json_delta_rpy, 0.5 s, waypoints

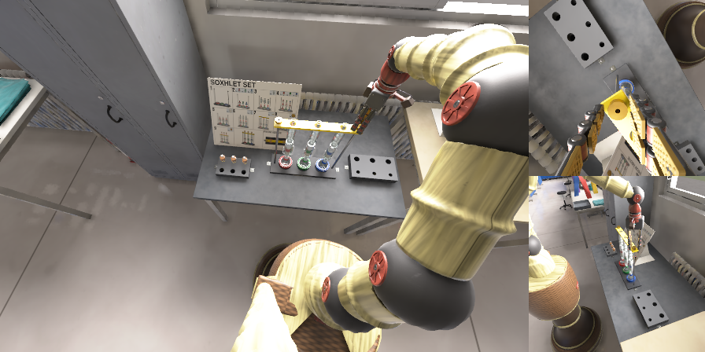R 629 2 1107, 0 0 -100, -94 35 0, 36. Base. Camera 36 209 1737, 40 12 -91, 29 -96 0

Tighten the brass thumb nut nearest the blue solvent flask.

{"arm": {"position": {"x": -2.3, "y": -0.1, "z": -0.1}, "rotation": {"roll": -0.2, "pitch": -0.1, "yaw": 66.4}, "grip": 0.10}, "base": {"forward": -0.1, "left": 0.0, "turn_left": 0.0}}
